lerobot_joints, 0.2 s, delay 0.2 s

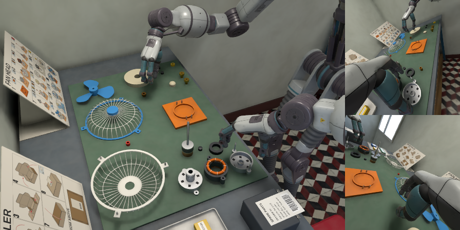R joints 18 33 0 106 63 -69 -34, 626 -297 104, 14 15 -98, 71 67 21, 40, tips 21 28 153, 33 88 155, 9 88 155. L joints 72 71 -93 127 48 -35 23, 485 198 103, 3 -3 -100, -67 74 -4, 99, tips 21 2 153, 34 -118 155, 9 -118 155. Torso joints 549. Base. Camera 943 701 844, -28 -68 -68, -92 40 -2
{"right_j1.pos": 18.4, "right_j2.pos": 33.4, "right_j3.pos": -0.2, "right_j4.pos": 106.5, "right_j5.pos": 62.7, "right_j6.pos": -69.2, "right_j7.pos": -33.6, "right_grip.pos": 34, "right_thumb_x.pos": 21.4, "right_thumb_y.pos": 27.8, "right_thumb_z.pos": 153.2, "right_index_x.pos": 33.4, "right_index_y.pos": 87.9, "right_index_z.pos": 154.8, "right_middle_x.pos": 9.0, "right_middle_y.pos": 88.4, "right_middle_z.pos": 154.6, "left_j1.pos": 72.2, "left_j2.pos": 71.0, "left_j3.pos": -92.5, "left_j4.pos": 127.4, "left_j5.pos": 48.5, "left_j6.pos": -35.1, "left_j7.pos": 22.6, "left_grip.pos": 83, "left_thumb_x.pos": 20.9, "left_thumb_y.pos": 1.9, "left_thumb_z.pos": 153.3, "left_index_x.pos": 33.6, "left_index_y.pos": -117.7, "left_index_z.pos": 155.0, "left_middle_x.pos": 9.2, "left_middle_y.pos": -117.8, "left_middle_z.pos": 154.7, "t1.pos": 549.0, "forward.pos": 0.0, "left.pos": 0.0, "turn_left.pos": 0.0}

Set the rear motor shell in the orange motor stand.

{"right_j1.pos": 18.3, "right_j2.pos": 33.3, "right_j3.pos": -0.3, "right_j4.pos": 106.4, "right_j5.pos": 62.6, "right_j6.pos": -69.2, "right_j7.pos": -33.7, "right_grip.pos": 34, "right_thumb_x.pos": 21.7, "right_thumb_y.pos": 27.4, "right_thumb_z.pos": 153.3, "right_index_x.pos": 33.4, "right_index_y.pos": 88.2, "right_index_z.pos": 154.8, "right_middle_x.pos": 8.9, "right_middle_y.pos": 87.9, "right_middle_z.pos": 154.3, "left_j1.pos": 70.7, "left_j2.pos": 69.5, "left_j3.pos": -94.5, "left_j4.pos": 125.1, "left_j5.pos": 44.6, "left_j6.pos": -32.8, "left_j7.pos": 24.5, "left_grip.pos": 83, "left_thumb_x.pos": 21.0, "left_thumb_y.pos": 1.2, "left_thumb_z.pos": 153.3, "left_index_x.pos": 33.5, "left_index_y.pos": -117.3, "left_index_z.pos": 154.9, "left_middle_x.pos": 9.1, "left_middle_y.pos": -117.6, "left_middle_z.pos": 154.7, "t1.pos": 549.6, "forward.pos": 0.0, "left.pos": 0.1, "turn_left.pos": 0.0}
